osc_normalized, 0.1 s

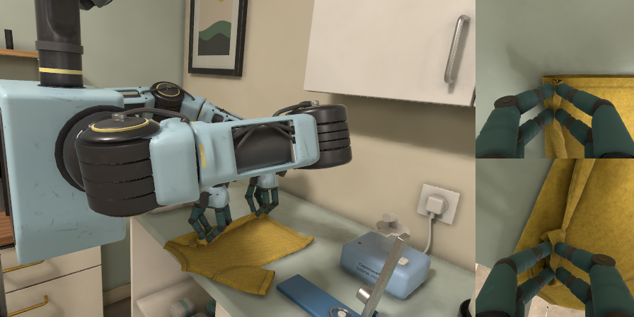R 360 -4 909, 0 0 -100, 51 -86 0, 0, tips 19 -9 129, 19 7 128, -19 7 129, -19 -8 129. L 572 36 909, 0 0 -100, 0 -100 0, 0, tips 19 9 129, 19 -7 129, -19 -8 129, -19 7 129. Base. Camera -47 -575 1288, 62 74 -25, 78 -63 8

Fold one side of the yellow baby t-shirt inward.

[-0.001, 0.005, -0.002, -0.002, 0.002, -0.007, 1.00, 0.000, 0.000, 0.000, 0.000, 0.000, 0.000, 0.000, 0.000, 0.000, 0.000, 0.000, 0.000, 0.001, 0.003, -0.001, 0.000, 0.000, 0.000, 1.00, 0.000, 0.000, 0.000, 0.000, 0.000, 0.000, 0.000, 0.000, 0.000, 0.000, 0.000, 0.000, 0.000, 0.000, 0.000]
